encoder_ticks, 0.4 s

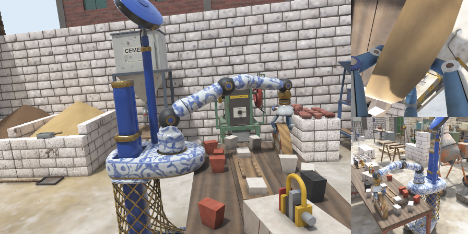R joints -18 60 -6 40 5 79 18, 671 171 140, 0 -1 -100, 100 -8 0, 38, tips 0 -49 147, 12 11 141, -11 11 141. Torso joints 480. Base. Camera 276 -1220 524, -14 97 -19, 99 13 -8
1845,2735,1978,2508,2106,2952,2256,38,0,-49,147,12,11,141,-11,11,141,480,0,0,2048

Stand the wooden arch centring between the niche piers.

1851,2717,1978,2425,2103,3052,2258,23,0,-13,137,2,-10,129,-1,-10,129,481,0,0,2048
